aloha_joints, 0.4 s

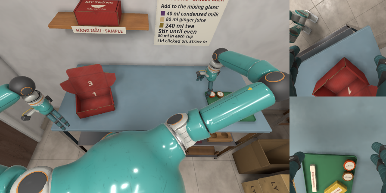R joints 63 132 -70 105 120 -67 6, 289 -593 170, 1 0 -100, 95 -31 1, 118, tips 0 -68 145, 12 67 147, -12 67 147. L joints 100 82 -63 124 106 -94 -81, 394 231 204, -1 0 -100, 84 54 -1, 126, tips 0 75 146, 12 -74 146, -12 -74 147. Torso joints 438. Base. Camera -79 -18 833, 54 -26 -80, -41 -91 2
[1.743, 1.432, -1.092, 2.163, 1.851, -1.637, -1.409, 1.00, 0.000, 0.075, 0.146, 0.012, -0.074, 0.146, -0.012, -0.074, 0.147, 1.107, 2.305, -1.221, 1.824, 2.102, -1.173, 0.109, 0.94, 0.000, -0.068, 0.145, 0.012, 0.067, 0.147, -0.012, 0.067, 0.147, 0.438, 0.000, 0.000, 0.000]

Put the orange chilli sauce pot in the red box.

[1.744, 1.431, -1.092, 2.163, 1.851, -1.637, -1.408, 1.00, 0.000, 0.075, 0.146, 0.012, -0.074, 0.146, -0.012, -0.074, 0.146, 1.101, 2.279, -1.420, 1.571, 2.199, -1.125, -0.126, 0.94, 0.000, -0.068, 0.145, 0.012, 0.068, 0.146, -0.012, 0.068, 0.147, 0.438, 0.000, 0.000, 0.000]
